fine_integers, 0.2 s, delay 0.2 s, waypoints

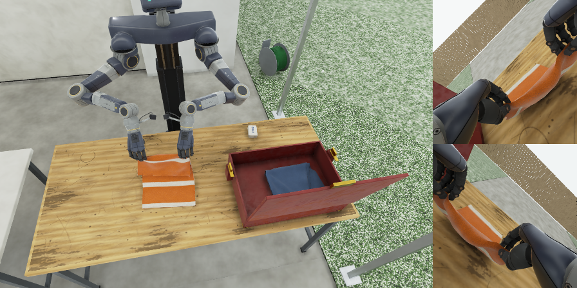R 532 -185 183, 9 1 -100, 99 8 9, 0, tips 19 45 121, 22 60 126, 5 58 126, -12 51 122, -28 53 109. L 553 12 183, 9 -2 -100, -96 28 -9, 0, tips 17 -47 121, 22 -61 126, 4 -56 123, -12 -53 122, -28 -55 109. Base. Camera 1314 9 1262, -59 13 -80, 18 98 3
53182,-18490,18312,20947,22602,1050,0,1909,4508,12121,2162,6034,12617,477,5798,12557,-1212,5149,12180,-2807,5281,10906,55255,1164,18335,-18544,24626,-1039,0,1696,-4739,12144,2212,-6120,12623,402,-5573,12334,-1221,-5344,12176,-2795,-5536,10904,0,0,0

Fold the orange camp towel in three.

53982,-18506,22767,21187,22129,1301,15,2051,7668,10181,2001,3451,11426,479,4595,11937,-1253,5143,12166,-2792,5373,10907,55560,1194,22774,-17999,24832,-1448,0,2125,-7892,10128,1957,-3465,11461,486,-4787,11952,-1220,-5380,12168,-2788,-5532,10905,28,-4,1
